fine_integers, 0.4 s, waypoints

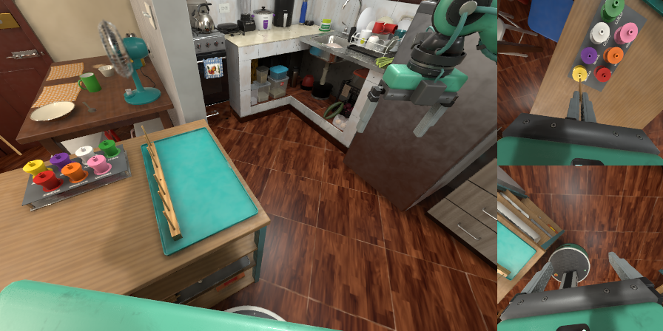R 522 -247 325, 0 0 -100, 0 -100 0, 110. L 501 811 250, -1 0 -100, -60 -80 1, 5. Base. Camera 134 12 575, 68 9 -72, 13 -99 0
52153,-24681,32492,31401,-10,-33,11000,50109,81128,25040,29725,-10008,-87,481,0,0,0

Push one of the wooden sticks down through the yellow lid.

52155,-24683,32492,31409,-11,-46,11000,50286,81361,20440,29727,-10004,-86,0,5,-4,1
